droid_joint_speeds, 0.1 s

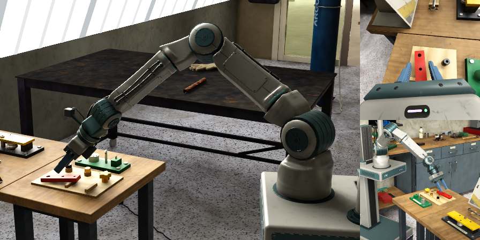R joints 35 53 38 91 -89 20 -112, 761 -109 62, 63 -7 -77, -12 -99 -2, 45. Torso joints 539. Camera 248 1517 734, 9 -95 -30, -99 -10 1

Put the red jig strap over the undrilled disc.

[-0.10, 0.16, -0.11, -0.11, -0.17, -0.05, 0.15, 0.59, -0.001]
